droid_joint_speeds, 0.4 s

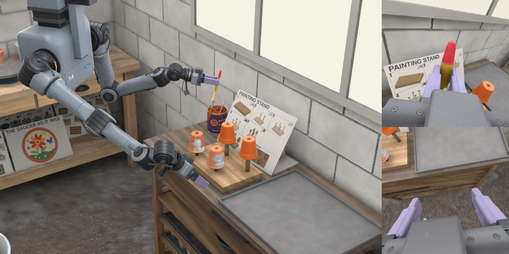R joints 57 1 48 46 -43 -88 -43, 735 -298 1177, 39 52 -76, 80 -59 0, 94. L joints -4 11 14 118 -1 -39 15, 578 423 1244, 94 26 -20, 27 -96 4, 20. Torso joints 725. Base. Camera 1303 -1848 2300, -31 82 -48, 94 35 -1

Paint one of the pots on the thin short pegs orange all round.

[0.00, 0.00, 0.00, 0.00, 0.00, 0.00, 0.00, 0.00, 0.26, -0.22, -0.45, -0.08, 0.32, -0.03, -0.29, 1.00, 0.000, 0.000, 0.000, 0.000]
